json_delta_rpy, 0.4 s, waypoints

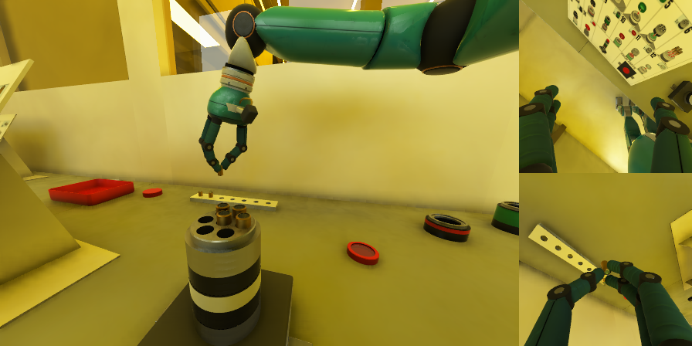R 562 -110 130, 25 18 -95, -23 97 13, 1, tips 0 -10 146, 12 10 148, -12 6 146. L 362 329 307, 24 0 -97, 0 -100 0, 126, tips 0 75 145, 12 -74 147, -12 -74 147. Base. Camera 191 -38 191, 89 -39 -22, -40 -91 0

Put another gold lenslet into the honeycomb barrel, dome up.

{"right": {"position": {"x": -83.1, "y": 17.1, "z": 29.6}, "rotation": {"roll": 0.0, "pitch": 0.5, "yaw": 33.2}, "grip": 0.00, "thumb": {"thumb_x": 0.0, "thumb_y": 3.1, "thumb_z": -1.2}, "index": {"index_x": 0.0, "index_y": -6.0, "index_z": -2.1}, "middle": {"middle_x": 0.0, "middle_y": -0.2, "middle_z": -0.1}}, "left": {"position": {"x": -0.1, "y": -0.2, "z": 0.3}, "rotation": {"roll": -0.2, "pitch": 0.3, "yaw": 0.0}}, "base": {"forward": 0.0, "left": 0.8, "turn_left": 0.0}}
